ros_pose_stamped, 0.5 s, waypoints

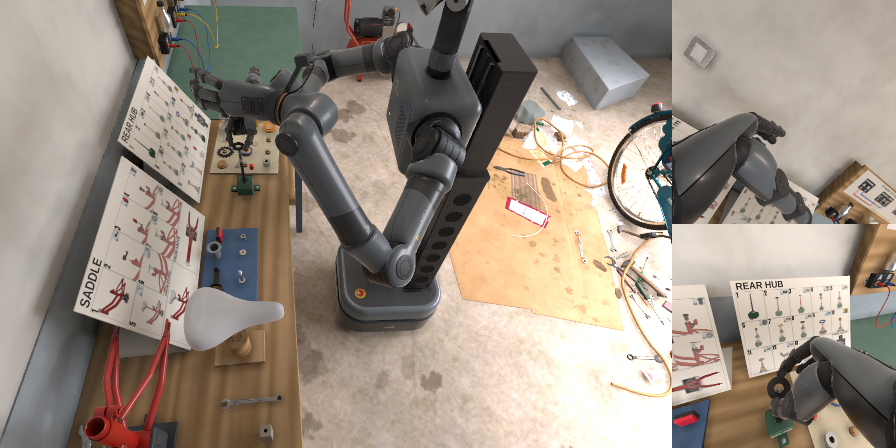R 581 -6 990, 22 49 -84, 84 -54 -9, 16, tips 16 24 124, 26 69 125, 6 45 65, -13 42 57. L 549 169 1320, 39 -91 -16, -92 -38 -8, 96, tips 17 13 122, 29 -106 123, 6 -107 125, -18 -107 121. Base. Camera 404 876 1754, -9 -60 -79, -100 6 7
right_pose: {position: {x: 0.5812, y: -0.0064, z: 0.9902}, orientation: {x: -0.850, y: -0.448, z: -0.221, w: 0.171}}
right_gripper: {position: 0.0163}
right_thumb: {thumb_x: 0.0164, thumb_y: 0.0240, thumb_z: 0.1237}
right_index: {index_x: 0.0255, index_y: 0.0689, index_z: 0.1246}
right_middle: {middle_x: 0.0056, middle_y: 0.0448, middle_z: 0.0646}
right_ring: {ring_x: -0.0135, ring_y: 0.0419, ring_z: 0.0570}
left_pose: {position: {x: 0.5487, y: 0.1693, z: 1.3203}, orientation: {x: 0.617, y: -0.445, z: 0.556, w: 0.335}}
left_gripper: {position: 0.0960}
left_thumb: {thumb_x: 0.0168, thumb_y: 0.0126, thumb_z: 0.1220}
left_index: {index_x: 0.0291, index_y: -0.1060, index_z: 0.1235}
left_middle: {middle_x: 0.0056, middle_y: -0.1069, middle_z: 0.1246}
left_ring: {ring_x: -0.0180, ring_y: -0.1070, ring_z: 0.1210}
base: {forward: 0.0000, left: 0.0000, turn_left: 0.000}

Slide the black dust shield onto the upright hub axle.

right_pose: {position: {x: 0.5799, y: -0.0069, z: 0.9196}, orientation: {x: -0.849, y: -0.447, z: -0.221, w: 0.171}}
right_gripper: {position: 0.0012}
right_thumb: {thumb_x: 0.0174, thumb_y: 0.0323, thumb_z: 0.1218}
right_index: {index_x: 0.0245, index_y: 0.0617, index_z: 0.1229}
right_middle: {middle_x: 0.0056, middle_y: 0.0448, middle_z: 0.0645}
right_ring: {ring_x: -0.0133, ring_y: 0.0420, ring_z: 0.0569}
left_pose: {position: {x: 0.5485, y: 0.1689, z: 1.3205}, orientation: {x: 0.617, y: -0.445, z: 0.556, w: 0.335}}
